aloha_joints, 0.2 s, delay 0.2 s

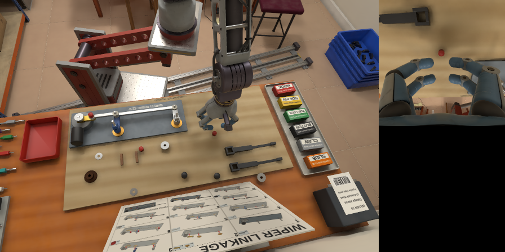R joints 67 31 114 0 35 96, 491 -460 863, 0 0 -100, -96 -30 0, 26, tips 18 -21 130, 18 21 131, -18 21 131, -18 -21 131. Torso joints 381. Base. Camera 405 -814 1508, 0 46 -89, 99 11 5
[1.163, 0.549, 1.990, 0.001, 0.604, 1.678, 0.21, 0.018, -0.021, 0.130, 0.018, 0.021, 0.131, -0.018, 0.021, 0.131, -0.018, -0.021, 0.131, 0.381, 0.000, 0.000, 0.000]

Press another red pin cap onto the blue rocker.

[1.163, 0.623, 2.004, 0.003, 0.515, 1.677, 0.20, 0.018, -0.021, 0.130, 0.018, 0.021, 0.131, -0.018, 0.020, 0.130, -0.018, -0.021, 0.131, 0.381, 0.000, 0.000, 0.000]
